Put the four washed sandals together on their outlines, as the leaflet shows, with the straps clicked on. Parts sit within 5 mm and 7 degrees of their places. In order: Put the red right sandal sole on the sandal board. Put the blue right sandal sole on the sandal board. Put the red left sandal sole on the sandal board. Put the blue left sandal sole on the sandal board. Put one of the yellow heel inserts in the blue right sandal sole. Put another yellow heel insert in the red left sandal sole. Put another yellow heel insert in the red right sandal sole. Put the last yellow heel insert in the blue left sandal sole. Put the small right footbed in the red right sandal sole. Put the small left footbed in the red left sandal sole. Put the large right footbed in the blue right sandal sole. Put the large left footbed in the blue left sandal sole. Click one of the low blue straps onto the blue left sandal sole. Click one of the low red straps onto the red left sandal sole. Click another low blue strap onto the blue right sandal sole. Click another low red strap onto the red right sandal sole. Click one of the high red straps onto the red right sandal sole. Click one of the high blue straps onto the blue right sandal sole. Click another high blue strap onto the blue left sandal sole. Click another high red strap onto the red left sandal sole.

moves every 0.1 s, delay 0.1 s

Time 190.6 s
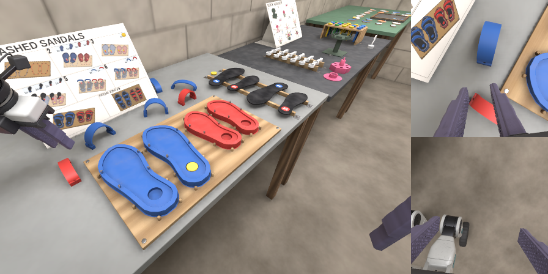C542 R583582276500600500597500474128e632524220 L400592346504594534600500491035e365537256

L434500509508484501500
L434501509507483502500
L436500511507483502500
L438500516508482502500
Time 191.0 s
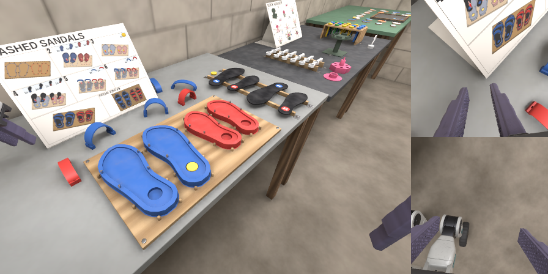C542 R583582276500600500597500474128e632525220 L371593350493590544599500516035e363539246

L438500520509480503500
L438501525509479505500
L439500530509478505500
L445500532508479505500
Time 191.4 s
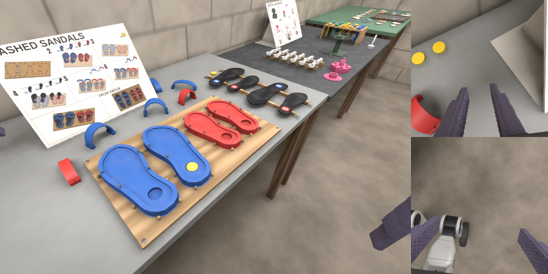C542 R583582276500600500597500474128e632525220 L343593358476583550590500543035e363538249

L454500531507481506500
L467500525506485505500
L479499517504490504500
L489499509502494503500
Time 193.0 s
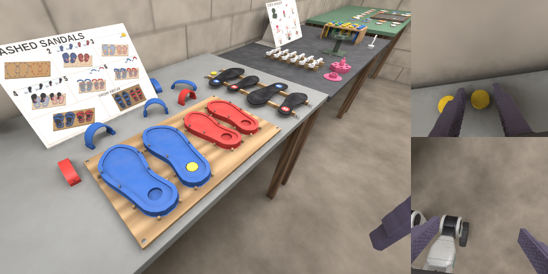C542 R583582276500600500597500474128e632525220 L312605380453575547571500570044e375542281

hold
hold
L500500500501500500460
L500500500501500500460
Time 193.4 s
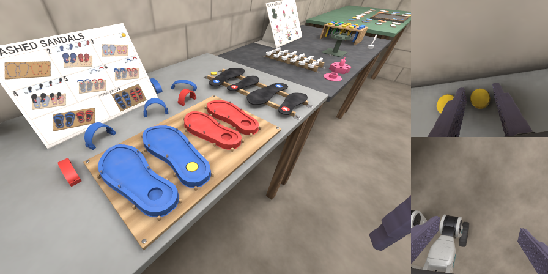C542 R583582276500600500597500474128e632525220 L312607380453574547571500570044e375543281

L500500500500500500460
hold
L500499500500500500462
hold
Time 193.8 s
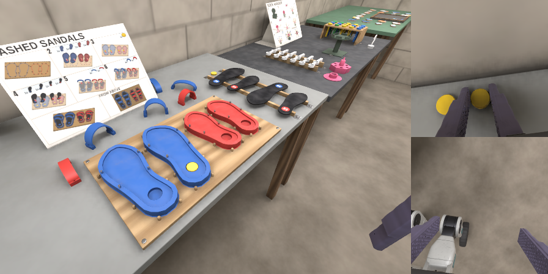C542 R583582276500600500597500474128e632525220 L312607380453574548571500570031e375543281

L500498500
L500489500
L502477498500501500500
L508468493500503500500
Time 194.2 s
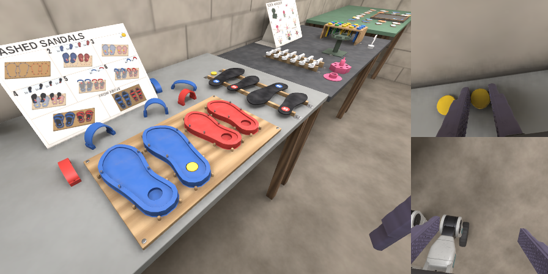C542 R583582276500600500597500474128e632525220 L312604380453574548571500570030e375542280

L516464487500504500500
L526467479500507500500
L534471473500509499500
L541475468499511499500
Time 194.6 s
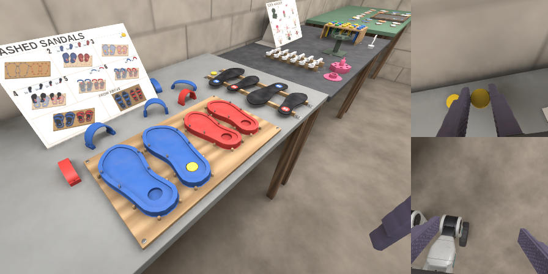C542 R583582276500600500597500474128e632525220 L319590374456574551576500565030e368538267

L547478466499513499500e490503452
L553481469499514499500e494505457
L558485474499515499500e497506466
L562490481499515499500e499505477
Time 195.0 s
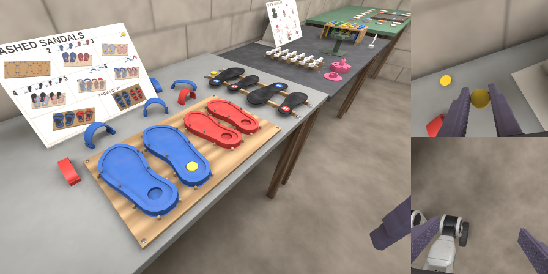C542 R583582276500600500597500474128e632524220 L338579361466574558586500551030e363539247

L565494487499515499500
L566498493499514499500
L566501497499514499500
L566504501499514499500
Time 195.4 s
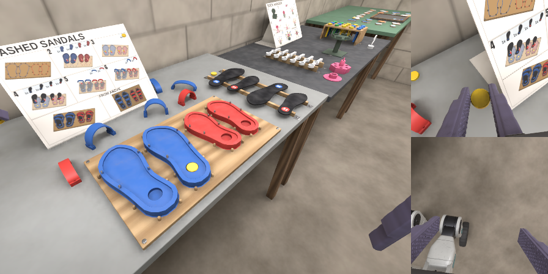C542 R583582276500600500597500474128e632525220 L366576354479574564595500531030e363541240

L567506504500514499500e501500516
L567507507500514499500
L567507509500513500500
L566508509500513500500
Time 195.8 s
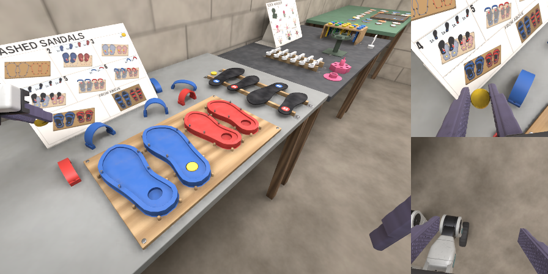C542 R583582276500600500597500474128e632524220 L394578356492574567599500512030e363539246

L566508509500513500500
L566508509500513499500
L566508509500513499500
L565508509500513500500
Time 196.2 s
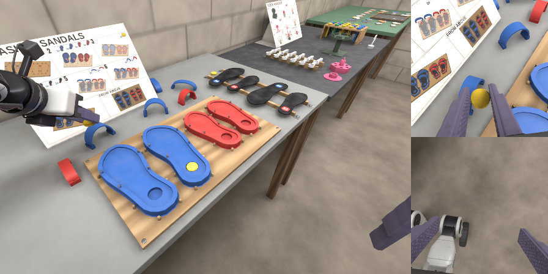C542 R583582276500600500597500474128e632524220 L423581360505574567600500492030e366538263

Re500500500 L565508509500513500500e521497543
L565508508500513499500e525496542
L565507508500513499500e528499541
L565508508500513500500e532499540
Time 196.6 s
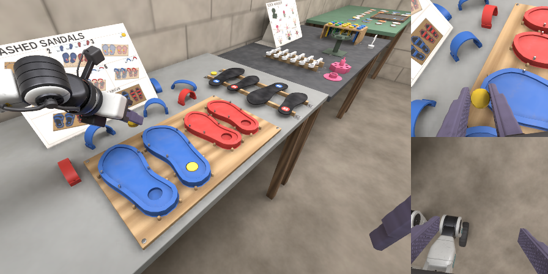C542 R583582276500600500597500474128e632525220 L452585364518574564596500473030e376537282

L565507509501513500500
L564507508501512499500
L564508507500512499500
L563507508500513500500
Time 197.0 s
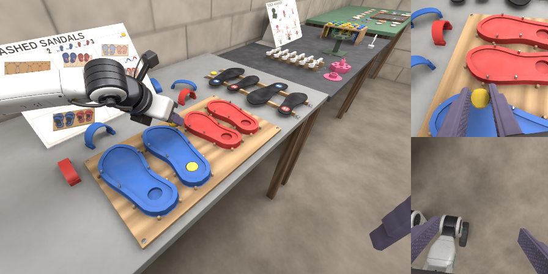C542 R583582276500600500597500474128e632524220 L481588368530574560590500456030e391537299

L561507508500512500500e541502525
L550506506501510499500e535501518
L538504504501507499500
L522502503500505499500
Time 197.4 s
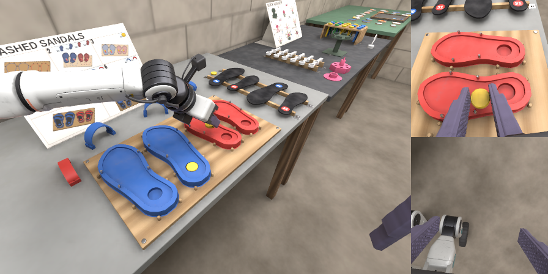C542 R583582276500600500597500474128e632524220 L506592371539575554581500441030e409538310

L511501502
hold
hold
hold
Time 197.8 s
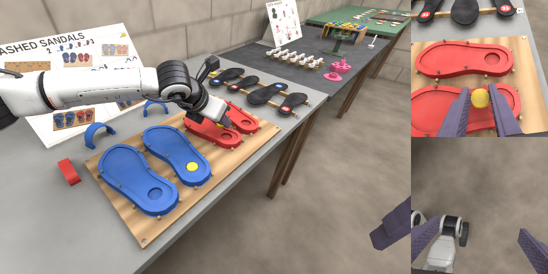C542 R583582276500600500597500474128e632524220 L513592372542574552578500437030e414539312

hold
hold
hold
L499500500
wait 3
L506502493
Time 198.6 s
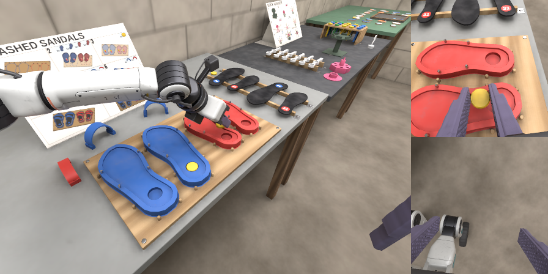C542 R583582276500600500597500474128e632525220 L513592372542574552578500437030e413539312

L512505488
L511510489
L506514493500501501500
L503515496
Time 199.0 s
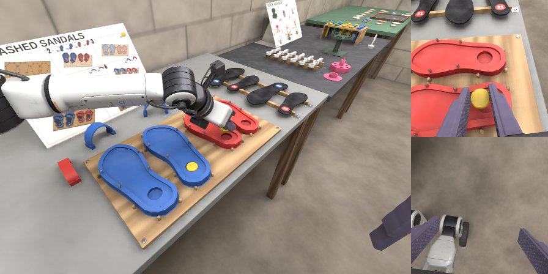C542 R583582276500600500597500474128e632525220 L516595368542574552578500437030e415540313

L501512499
L500507500
hold
L500500500
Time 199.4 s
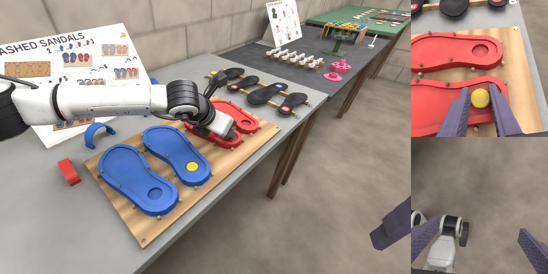C542 R583582276500600500597500474128e632525220 L517600367542575552577500437030e416543313

hold
L500500500500500500510
L500500500500500500505
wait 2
L500498500
L499489500
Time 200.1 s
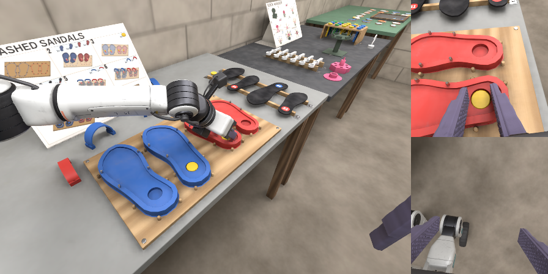C542 R583582276500600500597500474128e632525220 L517600367542575552577500437035e416543313

L496479500500499500500
L485477498500496500500e488485497
L472481497500494500500
L454488496500491500500
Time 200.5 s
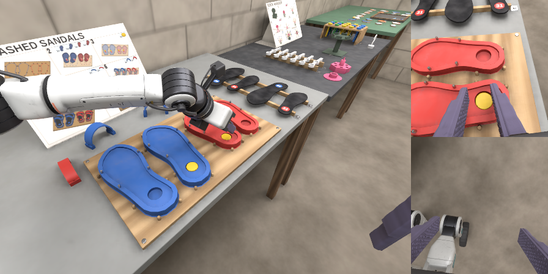C542 R583582276500600500597500474128e632524220 L514593367541574553579500439035e414539312

L441494495500488500500
L435497494500487500500
L434498494500487500500e457498470
L433498494500486500500e459497467
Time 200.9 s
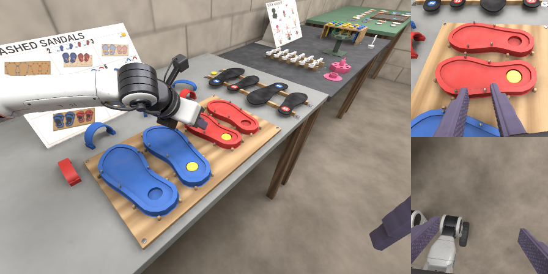C542 R583582276500600500597500474128e632525220 L491589365532574559588500452035e397538303

L433498493499486500500
L433498493499486501500
L434498493499486501500
L434498494500486500500
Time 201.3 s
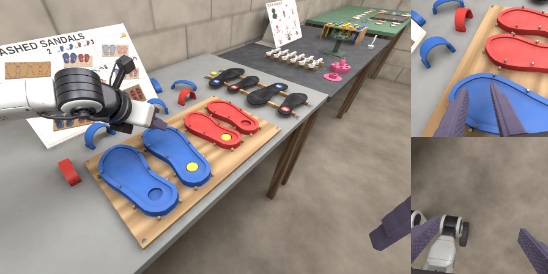C542 R583582276500600500597500474128e632525220 L461588361519574564596500471035e380538287

L433498493500487500500
L433498493500487501500
L434497493500486501500
L434497493499486500500
